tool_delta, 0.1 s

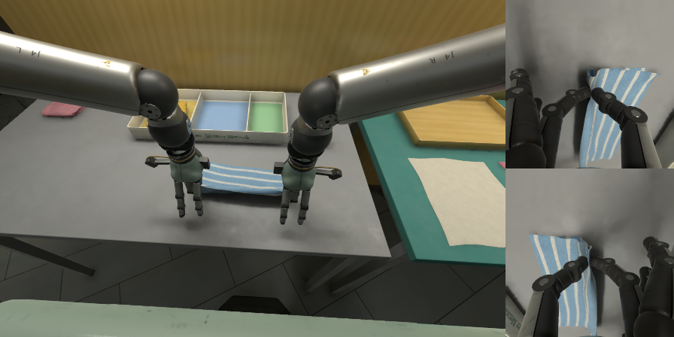R 107 504 307, 0 100 7, -7 7 -99, 0, tips 0 -10 144, 23 77 145, 0 7 146, -23 80 145. L -157 503 331, 0 100 9, 8 -9 99, 0, tips 0 11 145, 23 -86 142, 0 -6 147, -23 -78 145. Base. Head 3 52. Camera 559, 0 79 61, 100 0 0

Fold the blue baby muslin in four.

R501517512500500500500t500524487i500500500m500465476r500500500 L500483511500500500500t500475486i500498498m500536474r500500500 B500500500
